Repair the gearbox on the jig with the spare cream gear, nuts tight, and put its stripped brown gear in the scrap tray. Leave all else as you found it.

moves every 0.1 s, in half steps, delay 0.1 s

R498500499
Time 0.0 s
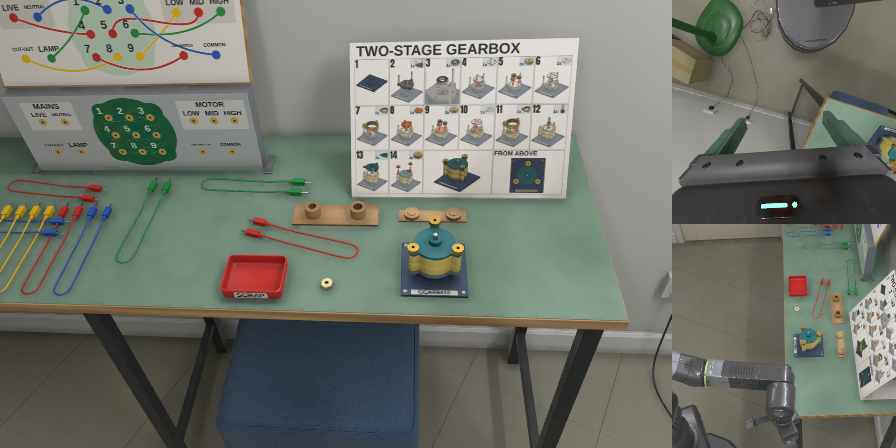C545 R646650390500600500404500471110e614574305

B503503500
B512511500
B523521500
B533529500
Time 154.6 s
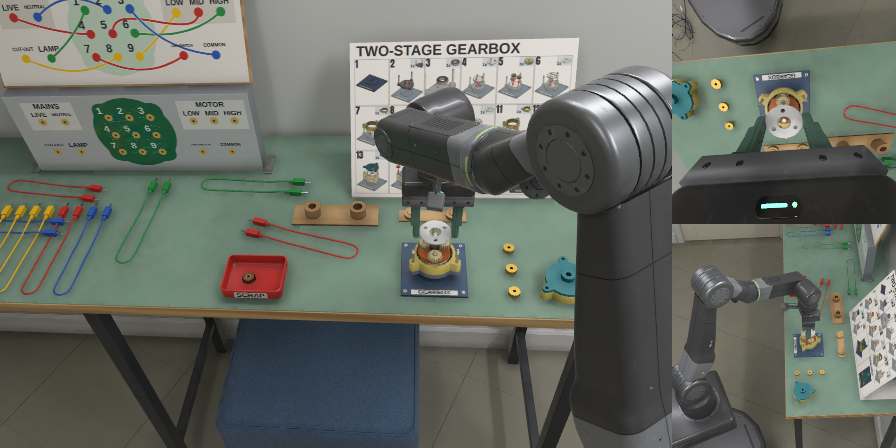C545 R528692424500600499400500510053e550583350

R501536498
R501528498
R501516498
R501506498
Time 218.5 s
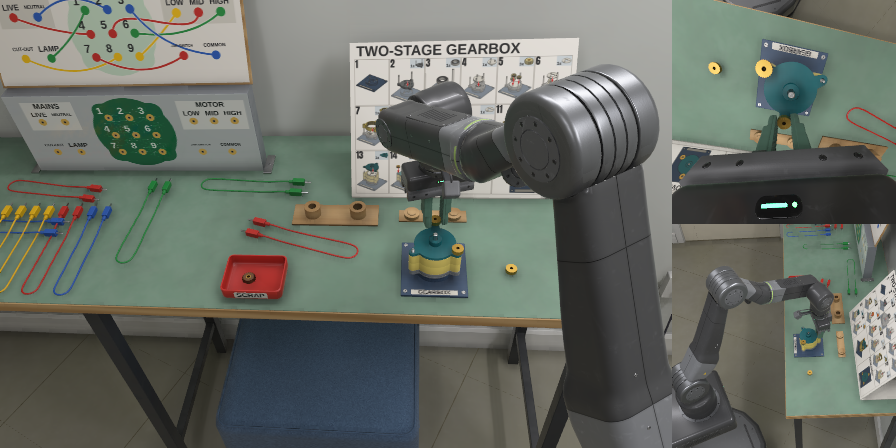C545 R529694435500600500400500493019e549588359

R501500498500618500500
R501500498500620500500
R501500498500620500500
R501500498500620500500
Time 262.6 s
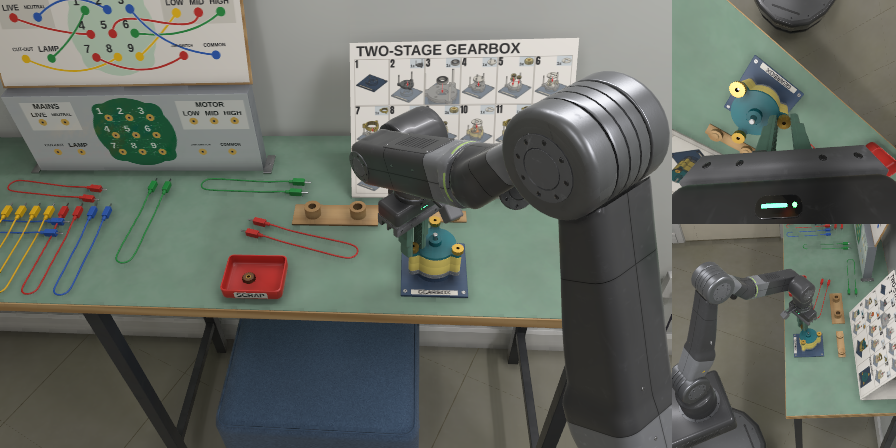C545 R518694420500600500414500449019e546584349

R503500499500618500500
R503500499500620500500
R503500499500620500500
R503500499500620500500
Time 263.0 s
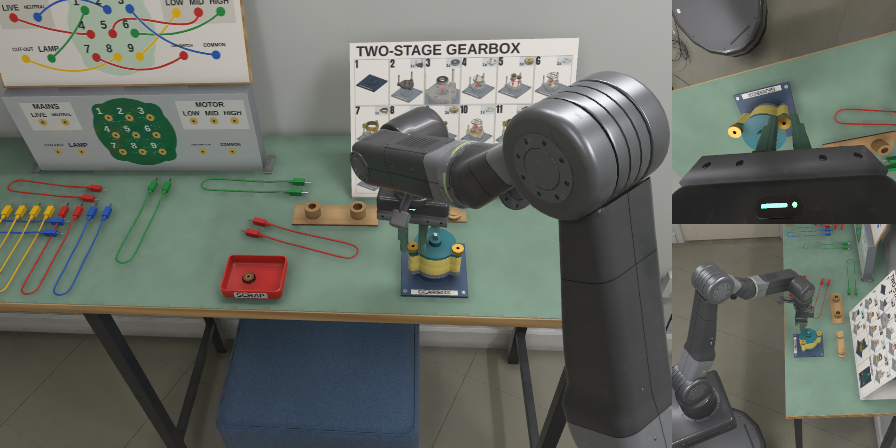C545 R518694420500600500406500535019e546584349

R503500499500620500500
R503500499500618500500
R503500499500618500500
R503500499500620500500
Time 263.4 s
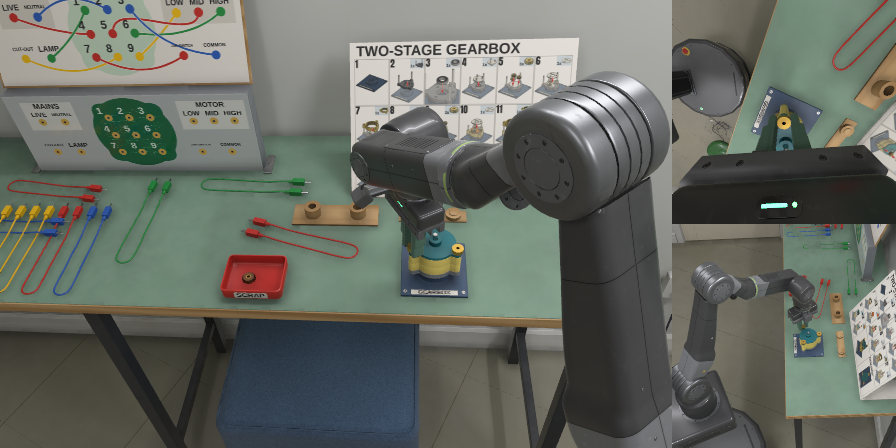C545 R518694421500600500469500595019e546584349

R503500499500612500515
R503500499500570500507
hold
hold
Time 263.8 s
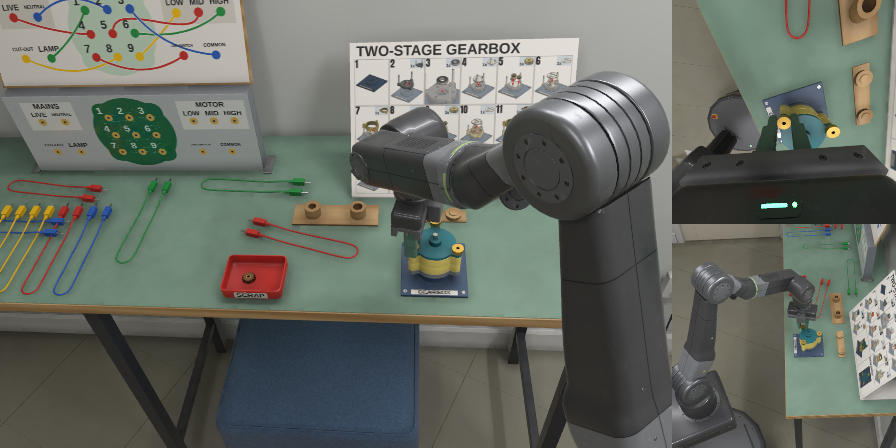C545 R518694421500600500533500594027e546584349

R501498498500500500500
hold
hold
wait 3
R502498496500450500500
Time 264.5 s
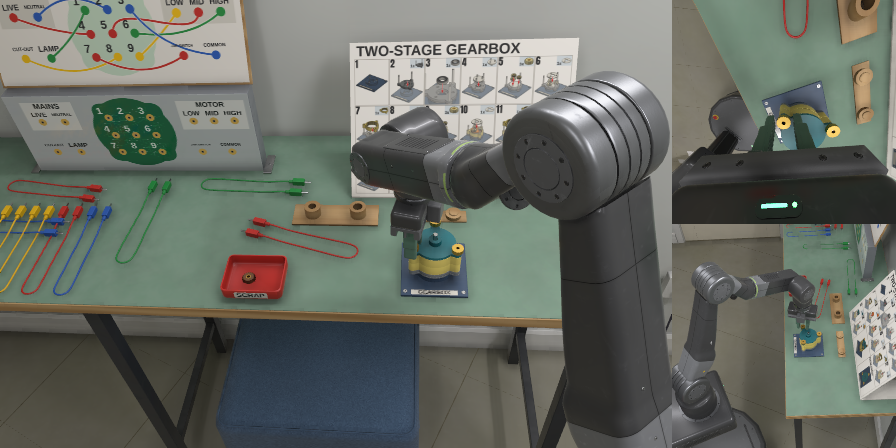C545 R518694421500600500533500594026e546584349

R502498496500400500500
R501500498500382500500
R501500498500382500500
R501498498500380500500
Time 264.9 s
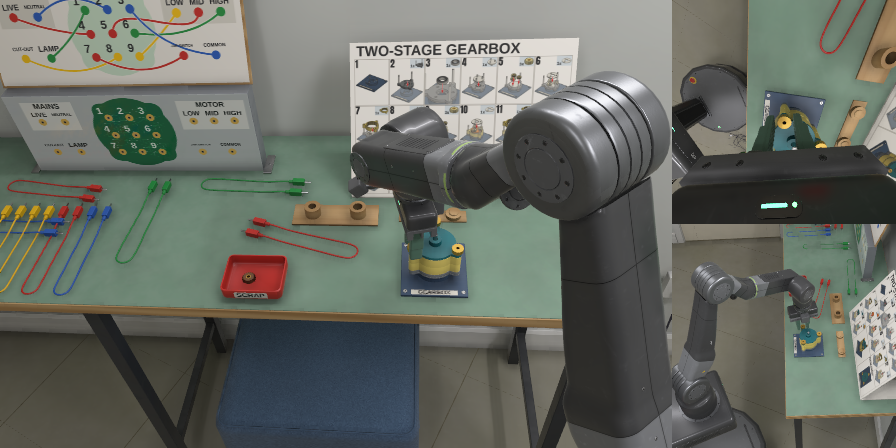C545 R518695421500600500465500594026e546584349

R501498498500380500500
R503498499500380500500
R503498499500382500500
R501498498500382500500
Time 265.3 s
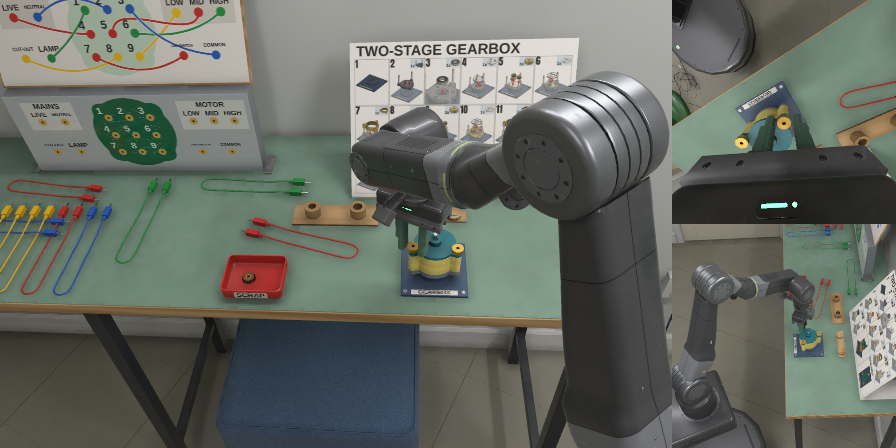C545 R518695421500600500409500541026e546584349

R501498498500380500500
R501500498500380500500
R501500498500380500500
R501498498500380500500
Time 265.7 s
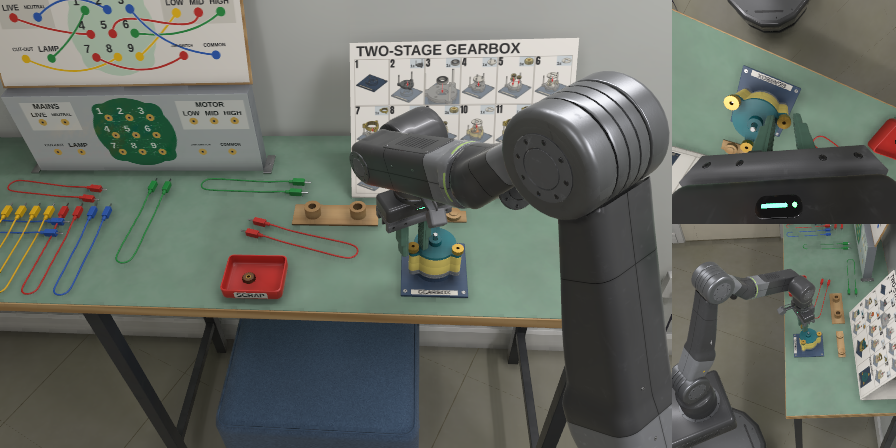C545 R518694421500600500411500454026e546584349

R501498498500382500500
R501498498500382500500
R501498498500380500500
R503498499502380501500
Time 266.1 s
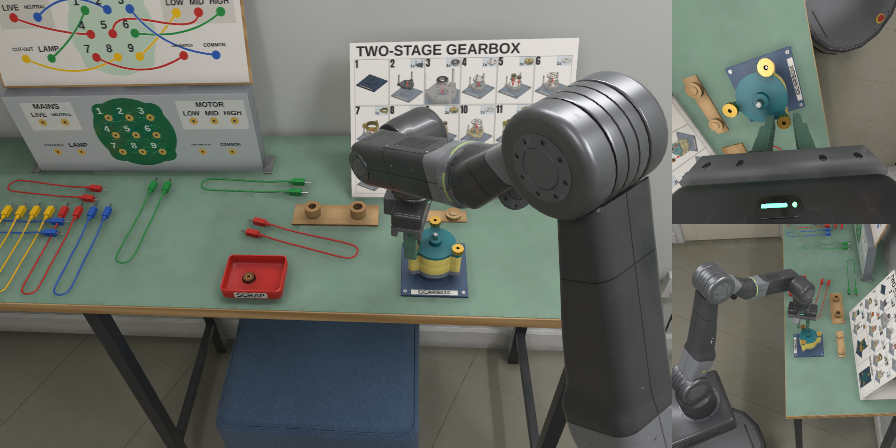C545 R518695421500600500481500402026e546584349

R503498499502382501500
R501498498500382500500
R501500498500380500500
R501500498500380500500
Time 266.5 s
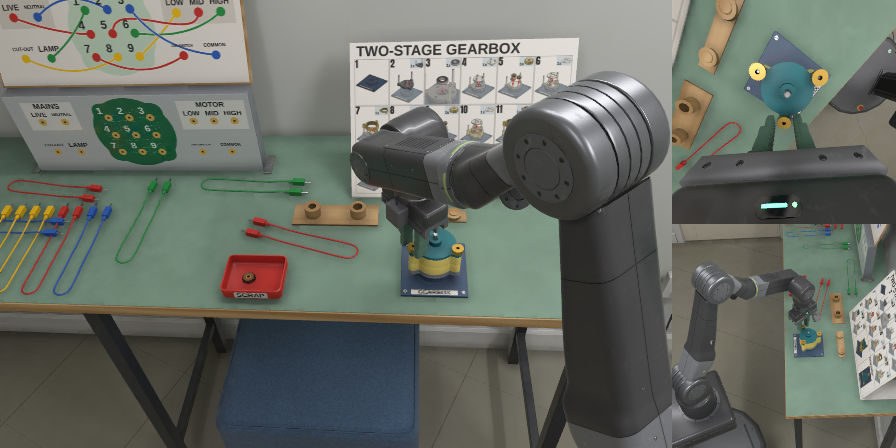C545 R518694421500600500573500431026e546584349

R502498496500380500500
R501498498500380500500
R501498498500390500474
R501498498500432500500
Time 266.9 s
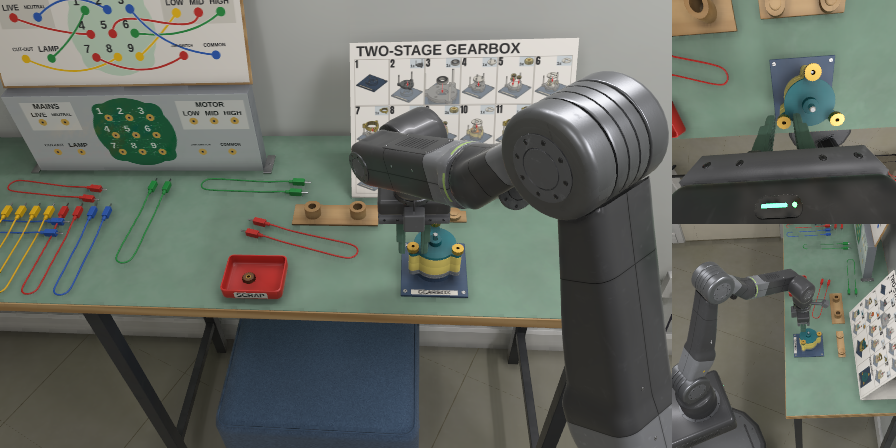C545 R518694421500600500600500504026e546584349

R501498498502476501500
hold
R504498497500500500500
hold
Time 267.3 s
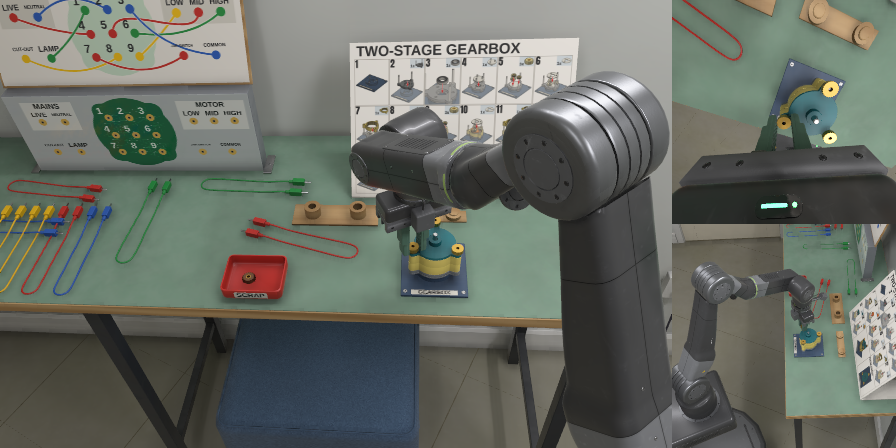C545 R518694421500600501594500534019e546584349

hold
R501498498
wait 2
R501498498500550500500
R501500498500600500500
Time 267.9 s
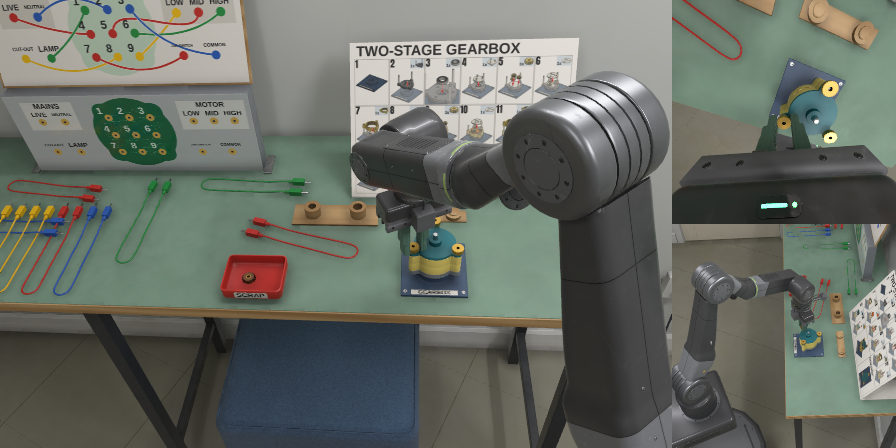C545 R518694421500600500594500534019e546584349

R501500498500618500500
R501498498500618500500
R501498498500618500500
R501500498500620500500
